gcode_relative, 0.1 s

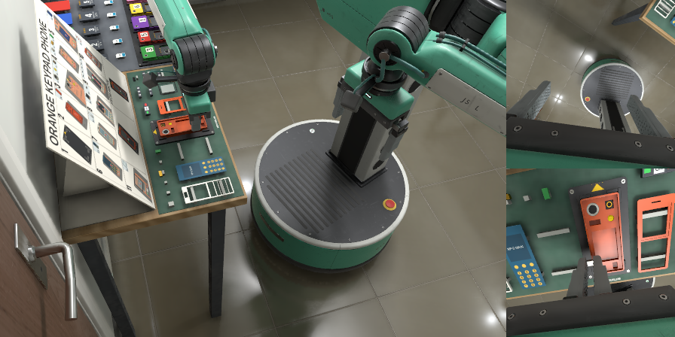R 535 -72 41, 0 -2 -100, -34 -94 1, 9. L 398 269 252, 0 0 -100, 0 -100 0, 110. Base. Camera 928 568 893, -40 -43 -81, -79 61 7

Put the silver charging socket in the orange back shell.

T1 G91 G1 X-7.4 Y-1.8 Z-2.6 A0.0 B0.0 C0.0 S6.4
